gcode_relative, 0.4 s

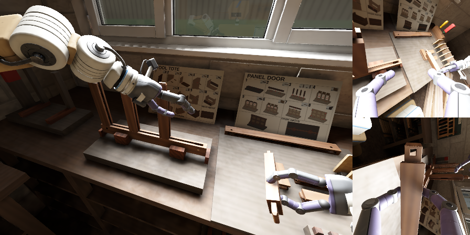R 391 -135 153, 8 89 -44, 23 42 88, 31, tips 0 -24 145, 0 24 146. L 444 144 292, 45 -61 -65, -33 -79 52, 67, tips 0 42 146, 0 -42 146. Base. Head 20 34. Camera 108 30 518, 77 28 -57, 34 -94 0

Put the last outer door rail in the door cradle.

T1 G91 G1 X-16.1 Y37.5 Z19.5 A13.9 B-16.6 C18.7 S16.8
T2 G91 G1 X-15.9 Y-48.4 Z-11.8 A-20.5 B7.2 C-18.2 S67.5
